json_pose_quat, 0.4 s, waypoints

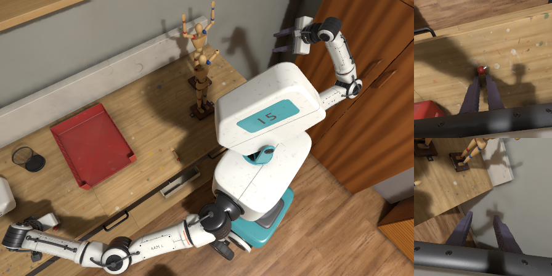R 283 -505 315, 68 -19 -71, 46 -64 61, 50. L 572 607 17, 33 -11 -94, 32 95 0, 15. Base. Camera 9 361 1040, 27 -38 -88, -79 -62 2
{"right": {"position": [0.283, -0.505, 0.315], "rotation": [0.233, 0.855, 0.351, 0.303], "gripper": 0.050}, "left": {"position": [0.572, 0.607, 0.017], "rotation": [0.175, 0.162, 0.971, -0.027], "gripper": 0.015}, "base": [0.000, 0.000, 0.000]}

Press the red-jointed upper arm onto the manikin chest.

{"left": {"position": [0.565, 0.602, 0.047], "rotation": [0.175, 0.162, 0.971, -0.028], "gripper": 0.000}}
